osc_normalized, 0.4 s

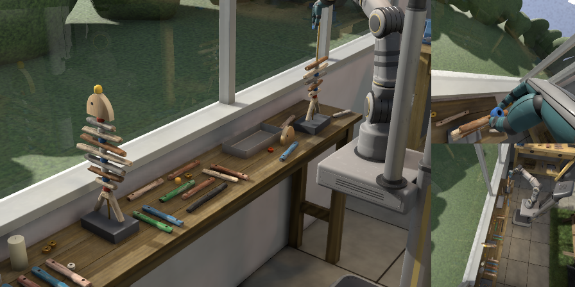R 450 -218 435, 10 10 -99, 67 -74 -1, 8, tips 13 25 105, 13 53 106, 6 38 53. Base. Camera -639 1666 957, 58 -70 -42, -77 -64 0

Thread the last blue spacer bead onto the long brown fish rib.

[0.107, -0.341, 0.069, 0.000, -0.004, -0.028, 1.00, 0.000, 0.000, 0.000, 0.000, 0.000, 0.000, 0.000, 0.000, 0.000, 0.000, 0.000, 0.000]
